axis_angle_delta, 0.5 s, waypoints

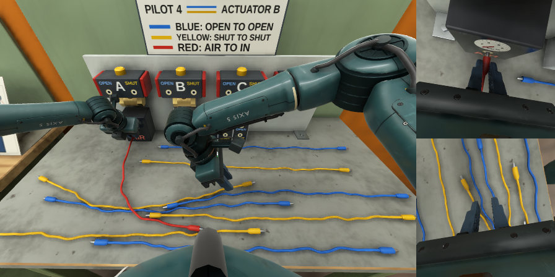R 371 -52 106, -1 -49 -87, -100 2 0, 23. L 608 290 64, 51 1 -86, -2 -100 -2, 12. Base. Head 0 42. Camera 112 0 492, 74 0 -67, 0 -100 0

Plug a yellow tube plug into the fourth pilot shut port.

right position: 5.9 -9.7 -4.1; rotation: -0.86 0.02 0.51 0.5
left position: 0.2 0.0 0.0; rotation: -0.05 -1.00 -0.06 0.2; gripper: 0.0
base: 0.0 0.0 0.0
head: 0.1 0.0
